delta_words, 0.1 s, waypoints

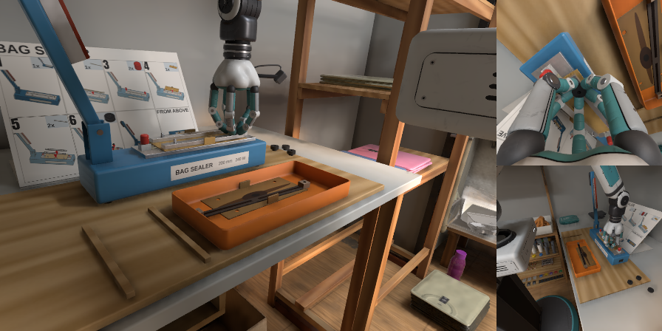R -23 153 684, 0 100 0, -72 0 -69, 18, tips 0 -17 145, 16 -5 145, 10 13 145, -10 13 145, -17 -6 145. Base. Camera 264, 2 33 94, 100 -6 0

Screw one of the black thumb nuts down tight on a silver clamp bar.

R up 1 cw 27 close 14t500515491i478506486m487483486r512482486l522507486 B500500500
